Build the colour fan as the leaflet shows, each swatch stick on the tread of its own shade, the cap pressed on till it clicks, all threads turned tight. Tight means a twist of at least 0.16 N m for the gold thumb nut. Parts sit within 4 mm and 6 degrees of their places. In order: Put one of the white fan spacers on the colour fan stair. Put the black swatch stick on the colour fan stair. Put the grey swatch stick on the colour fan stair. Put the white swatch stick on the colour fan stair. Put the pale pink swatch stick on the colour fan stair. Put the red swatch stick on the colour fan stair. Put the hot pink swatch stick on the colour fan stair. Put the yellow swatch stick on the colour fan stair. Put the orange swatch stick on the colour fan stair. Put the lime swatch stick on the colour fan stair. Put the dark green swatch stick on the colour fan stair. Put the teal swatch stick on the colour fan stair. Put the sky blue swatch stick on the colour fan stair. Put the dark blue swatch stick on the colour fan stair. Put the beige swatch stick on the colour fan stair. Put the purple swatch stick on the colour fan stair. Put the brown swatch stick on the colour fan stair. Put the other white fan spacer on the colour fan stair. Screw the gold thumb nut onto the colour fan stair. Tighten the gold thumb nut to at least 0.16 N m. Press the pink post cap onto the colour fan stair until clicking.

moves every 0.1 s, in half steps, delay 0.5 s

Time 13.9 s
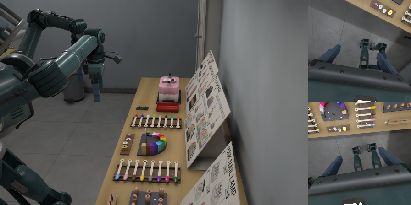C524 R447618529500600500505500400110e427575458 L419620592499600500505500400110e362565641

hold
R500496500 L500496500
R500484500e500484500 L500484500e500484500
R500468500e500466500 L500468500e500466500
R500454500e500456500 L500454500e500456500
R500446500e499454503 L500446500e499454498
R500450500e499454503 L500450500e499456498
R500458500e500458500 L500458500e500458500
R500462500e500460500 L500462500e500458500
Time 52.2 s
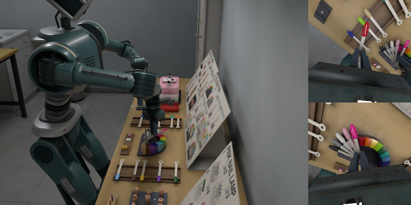C524 R498687571500600500560500420008e490599504 L481668618500600500543500410008e459615689

hold
R500468500
R499432498501502502503
R499408487500514500500
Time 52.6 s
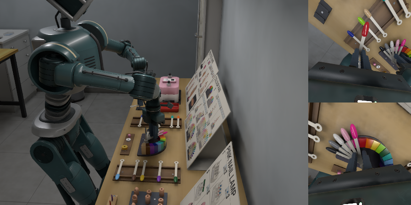C524 R497689571500600500560500420017e490600505 L481668618500600500543500410008e459615689

R495408472500532500500e499436460
R490444448500562500500
R486488424501590502500 L502498495
R486516413501602502500 L511500474
R484530412500604500500 L520500449
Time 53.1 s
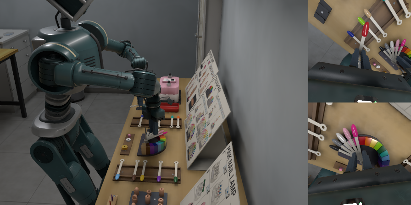C524 R497682571500600500560500420020e491596503 L481668618500600500543500410008e459615689

R484536414500602500500 L529500422
R484536414500602500500 L537500401e576542406
R484536412500604500500 L540500391
R484538412500604500500 L540500391
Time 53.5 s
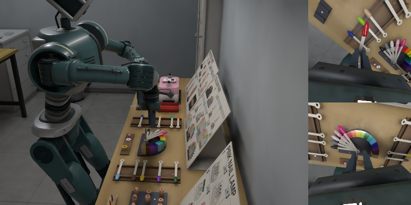C524 R495669560500600500520500402020e489587491 L481668617500600500543500410008e459615689

R484540414500602500500 L540502391e559510394
R485540415500598500500 L540504395e556488404
R486534428499584498500 L532512414e539490421
R489524446499564498500 L523518439
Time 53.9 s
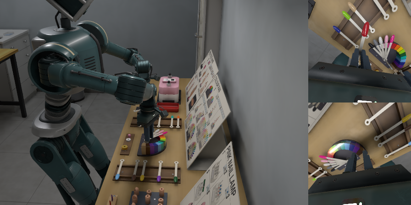C524 R492676541500600500445500417020e481591473 L487668601500600500543500410008e472624674

R495512472500534500500 L511512469
R499504492500512500500 L505504491
hold
hold
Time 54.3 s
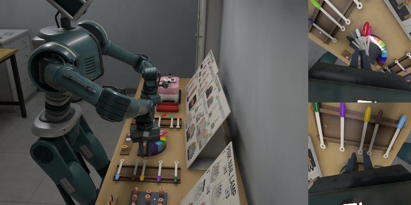C524 R489685522499600500402499479020e469596458 L496669578500600501543501410008e486626651

L498502501
L498506501
L498510501
L500516500
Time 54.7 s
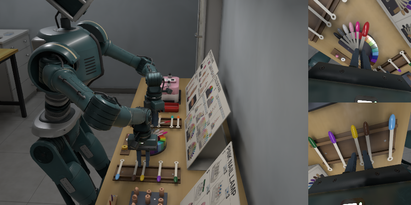C524 R487688515500600500400500509020e463599453 L499671569500600500543500410008e488626643

L500534500
R502502499 L500550500
R502512499 L501558502
R500522500 L501556502
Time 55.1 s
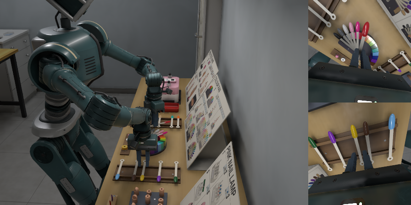C524 R487688515500600500400500509020e463599453 L499672569500600500543500410008e488627643

R500520500 L500536500
R501510502 L498516501
hold
R500500500 L500500500500502500500
